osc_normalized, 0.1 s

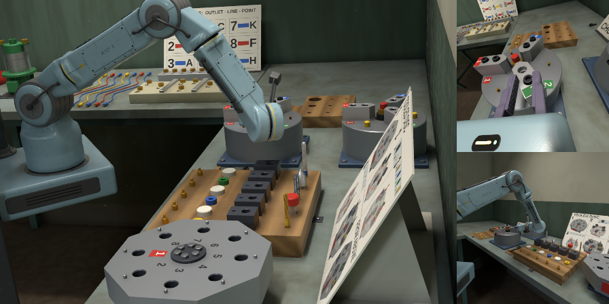R 577 -239 138, 56 81 -17, 83 -56 3, 24. Base. Camera -165 -1643 622, 37 86 -35, 90 -43 -9

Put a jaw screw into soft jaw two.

[-0.009, -0.013, 0.012, 0.000, 0.000, 0.000, 0.16, 0.000, 0.000, 0.000]
